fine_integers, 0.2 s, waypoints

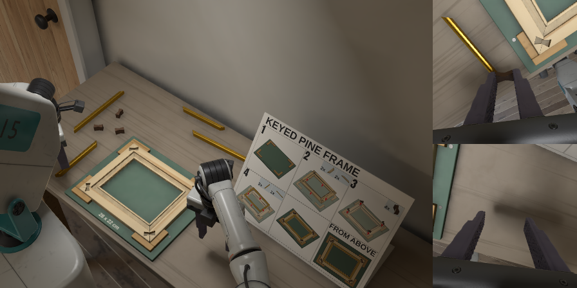R 450 -150 939, 0 0 -100, 32 -95 0, 64. L 307 336 936, 0 1 -100, -32 -95 -1, 27. Base. Camera 0 -657 2071, 44 49 -75, 74 -68 -1
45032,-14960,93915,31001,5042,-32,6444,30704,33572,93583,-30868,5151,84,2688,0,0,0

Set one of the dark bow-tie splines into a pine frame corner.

45036,-14962,93914,31014,5044,-32,6444,31650,27884,93041,-30235,8453,21,29,25,-11,-3
